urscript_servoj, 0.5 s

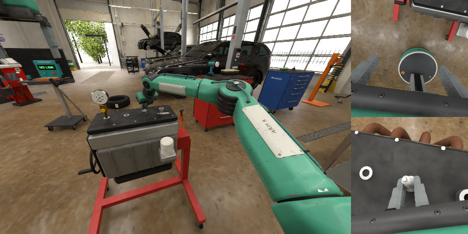R joints 110 15 -106 59 100 -58 22, 845 -58 47, 53 22 -82, 38 -92 0, 16. L joints 148 16 -135 50 144 -111 21, 615 236 336, 0 0 -100, 0 -100 0, 110. Torso joints 446. Camera 145 -28 335, 84 -28 -47, -32 -95 0
servoj([1.9274, 0.2652, -1.8564, 1.0347, 1.7398, -1.0091, 0.3915]) # right
rq_move(219) # right
servoj([2.5855, 0.2842, -2.3575, 0.8753, 2.5201, -1.9402, 0.3739]) # left
rq_move(0) # left
set_torso([0.446])

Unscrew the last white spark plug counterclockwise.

servoj([1.7657, 0.2206, -1.5396, 0.6783, 2.0105, -1.2801, -0.6928]) # right
rq_move(255) # right
servoj([2.5873, 0.2840, -2.3572, 0.8757, 2.5199, -1.9414, 0.3744]) # left
